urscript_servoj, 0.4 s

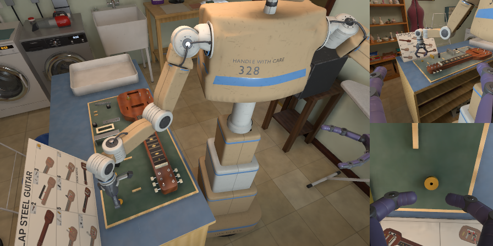R joints 17 21 50 65 -20 -92 -47, 299 -599 59, -1 0 -100, 97 25 -1, 37, tips 0 -27 131, 0 26 131. L joints 60 40 -58 70 -72 59 108, 381 128 372, -25 -97 -7, -97 25 0, 126, tips 0 75 146, 0 -74 147. Torso joints 711. Base. Camera 724 -377 888, -69 9 -71, 14 99 -1
servoj([0.3028, 0.3594, 0.8661, 1.1318, -0.3494, -1.6025, -0.8240]) # right
rq_move(181) # right
set_thumb([0.000, -0.027, 0.131]) # right
set_index([0.000, 0.026, 0.131]) # right
servoj([1.0399, 0.6916, -1.0188, 1.2254, -1.2649, 1.0321, 1.8819]) # left
rq_move(0) # left
set_thumb([0.000, 0.075, 0.146]) # left
set_index([0.000, -0.074, 0.147]) # left
set_torso([0.711])
set_base([0.000, 0.000, 0.0000])

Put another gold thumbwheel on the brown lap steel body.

servoj([0.2994, 0.3966, 0.8048, 0.9486, -0.3142, -1.4339, -0.8184]) # right
set_thumb([0.000, -0.027, 0.130]) # right
set_index([0.000, 0.026, 0.130]) # right
set_base([0.000, 0.000, 0.0001])
